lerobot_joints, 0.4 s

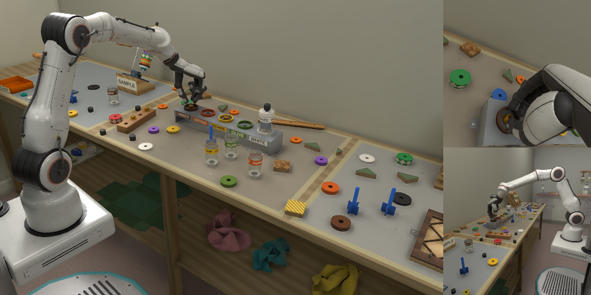R joints -18 22 89 -43 48 40, 735 159 908, 0 0 -100, 96 -27 0, 14, tips 22 51 175, 33 88 177, 9 85 177, -14 58 91, -30 56 82. Torso joints 375. Base. Camera -230 -932 1518, 63 59 -50, 69 -73 1
{"j1.pos": -17.9, "j2.pos": 22.0, "j3.pos": 88.9, "j4.pos": -43.0, "j5.pos": 47.6, "j6.pos": 39.6, "grip.pos": 10, "thumb_x.pos": 21.6, "thumb_y.pos": 51.0, "thumb_z.pos": 174.9, "index_x.pos": 33.1, "index_y.pos": 87.6, "index_z.pos": 177.2, "middle_x.pos": 8.8, "middle_y.pos": 84.6, "middle_z.pos": 176.5, "ring_x.pos": -14.0, "ring_y.pos": 57.5, "ring_z.pos": 90.6, "little_x.pos": -30.1, "little_y.pos": 55.7, "little_z.pos": 82.0, "t1.pos": 375.3, "forward.pos": 0.0, "left.pos": 0.0, "turn_left.pos": 0.0}

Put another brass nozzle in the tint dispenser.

{"j1.pos": -23.4, "j2.pos": 17.7, "j3.pos": 93.3, "j4.pos": -36.8, "j5.pos": 43.7, "j6.pos": 30.9, "grip.pos": 20, "thumb_x.pos": 21.7, "thumb_y.pos": 42.3, "thumb_z.pos": 176.8, "index_x.pos": 33.8, "index_y.pos": 90.7, "index_z.pos": 178.0, "middle_x.pos": 8.6, "middle_y.pos": 90.4, "middle_z.pos": 178.4, "ring_x.pos": -14.0, "ring_y.pos": 57.5, "ring_z.pos": 93.6, "little_x.pos": -30.1, "little_y.pos": 55.7, "little_z.pos": 85.0, "t1.pos": 375.3, "forward.pos": 0.0, "left.pos": 0.0, "turn_left.pos": 0.0}
